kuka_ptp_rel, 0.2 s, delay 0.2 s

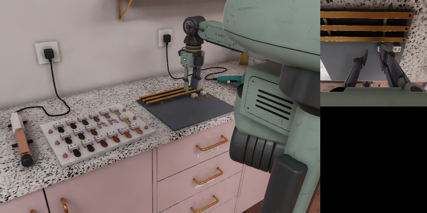R joints 68 103 -86 77 -78 96 14, 748 -276 65, -1 1 -100, -5 -100 -1, 32. Torso joints 565. Base. Camera 0 416 476, 73 -52 -45, -58 -82 1

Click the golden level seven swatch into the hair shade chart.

PTP_REL {A1 0.19, A2 -0.41, A3 -0.33, A4 0.20, A5 -0.31, A6 -0.45, A7 -0.10}
